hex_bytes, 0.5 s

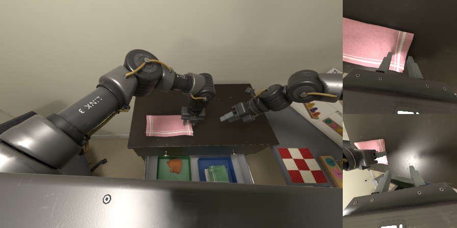R 266 540 320, -49 87 9, 86 46 20, 51. L 98 637 353, -7 100 0, 100 7 -2, 42. Base. Camera 1051, 0 84 54, 100 0 0

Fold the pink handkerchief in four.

8008008008008008008A480381483A8107FB7FE9F0800800800
